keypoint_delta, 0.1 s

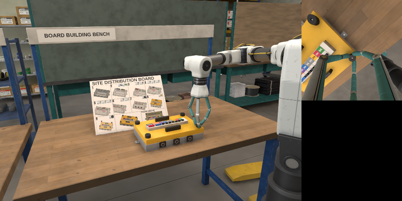R 221 422 912, 0 100 0, 60 0 -80, 18, tips 0 -14 198, 16 -1 198, -7 14 198. Base. Camera 497, -1 30 95, 100 3 0

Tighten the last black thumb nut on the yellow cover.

R502499499502500509497500491t500522491i461504486m517464486 B500500500
